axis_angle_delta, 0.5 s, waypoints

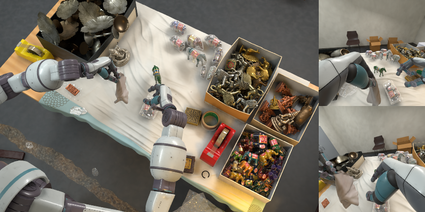R 720 -284 213, -11 74 -67, 99 13 -2, 21, tips 21 30 153, 23 87 155, 9 54 93. L 697 -121 276, 7 -50 -87, -99 -14 0, 0, tips 21 -48 155, 25 -66 155, 9 -56 79. Camera 199 -725 1680, 31 23 -92, 52 -86 -4

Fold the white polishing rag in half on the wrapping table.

right position: 0.0 0.0 0.0; gripper: 2.0; thumb: 0.0 0.0 0.0; index: 0.0 0.0 0.0; middle: 0.0 0.0 0.0
left position: 0.0 0.0 0.0; rotation: -0.47 -0.42 0.78 0.1; thumb: 0.2 -2.1 -0.7; index: 0.3 1.7 -0.6; middle: 0.0 0.0 0.0
